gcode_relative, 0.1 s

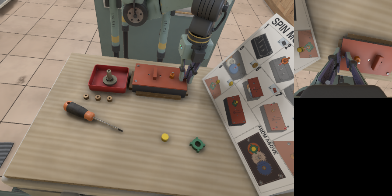R 553 235 80, 0 0 -100, 23 -97 0, 14. Base. Camera 1032 135 516, -63 -3 -78, -14 99 7

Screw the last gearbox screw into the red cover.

G91 G1 X-0.5 Y1.3 Z-0.2 A0.0 B0.0 C12.9 S14.0
